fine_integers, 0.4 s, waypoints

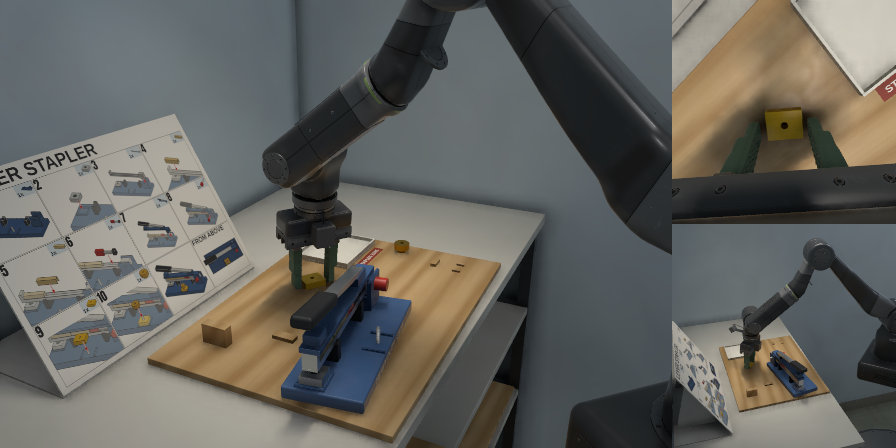R 595 303 870, 11 2 -99, 14 -99 0, 47. Base. Camera -324 558 1349, 88 -28 -38, -31 -95 -1
59526,30328,86965,-31198,-2199,-1700,4743,0,0,0

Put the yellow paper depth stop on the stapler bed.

59525,30275,87168,-31189,-2197,-1713,3143,-2,14,0
